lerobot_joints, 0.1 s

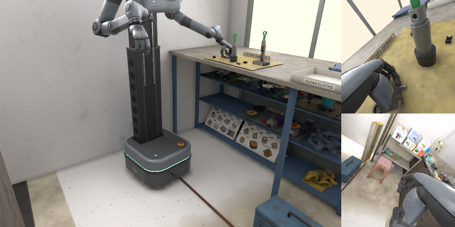R joints -30 21 -6 142 -2 -78 34, 379 -326 1017, -1 0 -100, 93 -37 -1, 22, tips 17 19 107, 26 73 109, 6 44 75, -13 40 66. L joints -53 20 13 116 15 -37 43, 221 504 855, 8 -15 -99, -67 -74 6, 0, tips 18 -35 107, 24 -52 109, 6 -44 71, -13 -40 62. Torso joints 810. Base. Camera 1404 -1010 1242, -71 58 -40, 64 77 -2
{"right_j1.pos": -30.2, "right_j2.pos": 21.4, "right_j3.pos": -6.2, "right_j4.pos": 142.5, "right_j5.pos": -2.2, "right_j6.pos": -78.1, "right_j7.pos": 34.3, "right_grip.pos": 23, "right_thumb_x.pos": 16.9, "right_thumb_y.pos": 19.5, "right_thumb_z.pos": 107.4, "right_index_x.pos": 26.3, "right_index_y.pos": 72.7, "right_index_z.pos": 108.6, "right_middle_x.pos": 5.6, "right_middle_y.pos": 43.5, "right_middle_z.pos": 75.1, "right_ring_x.pos": -13.1, "right_ring_y.pos": 40.3, "right_ring_z.pos": 66.4, "left_j1.pos": -52.7, "left_j2.pos": 19.8, "left_j3.pos": 12.6, "left_j4.pos": 116.4, "left_j5.pos": 15.0, "left_j6.pos": -36.9, "left_j7.pos": 43.1, "left_grip.pos": 0, "left_thumb_x.pos": 17.6, "left_thumb_y.pos": -35.0, "left_thumb_z.pos": 107.2, "left_index_x.pos": 24.3, "left_index_y.pos": -51.6, "left_index_z.pos": 108.6, "left_middle_x.pos": 5.6, "left_middle_y.pos": -43.8, "left_middle_z.pos": 70.6, "left_ring_x.pos": -13.2, "left_ring_y.pos": -40.4, "left_ring_z.pos": 62.4, "t1.pos": 810.1, "forward.pos": 0.0, "left.pos": 0.0, "turn_left.pos": 0.0}

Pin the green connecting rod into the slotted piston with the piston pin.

{"right_j1.pos": -30.2, "right_j2.pos": 21.4, "right_j3.pos": -6.2, "right_j4.pos": 142.5, "right_j5.pos": -2.1, "right_j6.pos": -78.1, "right_j7.pos": 34.3, "right_grip.pos": 24, "right_thumb_x.pos": 16.8, "right_thumb_y.pos": 18.5, "right_thumb_z.pos": 107.3, "right_index_x.pos": 26.1, "right_index_y.pos": 72.8, "right_index_z.pos": 108.6, "right_middle_x.pos": 5.6, "right_middle_y.pos": 43.7, "right_middle_z.pos": 75.4, "right_ring_x.pos": -13.3, "right_ring_y.pos": 40.2, "right_ring_z.pos": 66.4, "left_j1.pos": -53.0, "left_j2.pos": 19.0, "left_j3.pos": 13.0, "left_j4.pos": 117.8, "left_j5.pos": 14.3, "left_j6.pos": -38.3, "left_j7.pos": 43.9, "left_grip.pos": 0, "left_thumb_x.pos": 17.6, "left_thumb_y.pos": -36.8, "left_thumb_z.pos": 107.0, "left_index_x.pos": 24.4, "left_index_y.pos": -48.7, "left_index_z.pos": 107.3, "left_middle_x.pos": 5.6, "left_middle_y.pos": -43.8, "left_middle_z.pos": 67.6, "left_ring_x.pos": -13.2, "left_ring_y.pos": -41.4, "left_ring_z.pos": 60.4, "t1.pos": 810.2, "forward.pos": 0.0, "left.pos": 0.0, "turn_left.pos": 0.0}
